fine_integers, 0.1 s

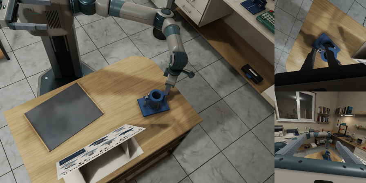R 367 71 1361, 6 100 -7, 100 -6 -6, 128. L 543 639 971, 0 0 -100, 89 -45 0, 37. Base. Camera 1174 267 2052, -50 16 -85, 15 98 10
36707,7111,136098,-13319,-11875,-11734,12800,54292,63897,97098,-26730,-16496,-68,3686,0,0,0

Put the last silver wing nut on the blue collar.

36705,7108,136102,-13330,-11881,-11725,12800,54274,64068,96745,-26730,-16497,-70,0,-9,-1,2
